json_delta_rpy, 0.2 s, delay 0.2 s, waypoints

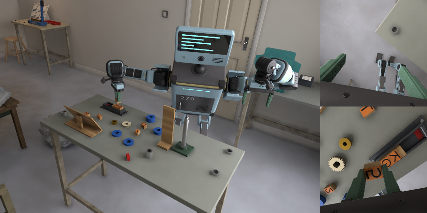R 286 -496 129, 0 1 -100, -80 -60 0, 33. L 447 302 287, 0 1 -100, 0 -100 -1, 110. Base. Camera 1619 -45 858, -87 -11 -49, -15 99 5

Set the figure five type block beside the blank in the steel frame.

{"right": {"position": {"x": -51.5, "y": -58.7, "z": -10.0}, "rotation": {"roll": -0.4, "pitch": 0.0, "yaw": -33.6}, "grip": 0.20}, "left": {"position": {"x": 0.5, "y": 0.6, "z": 0.5}, "rotation": {"roll": -0.3, "pitch": -0.2, "yaw": 0.1}}, "base": {"forward": 0.1, "left": 0.1, "turn_left": 0.0}}
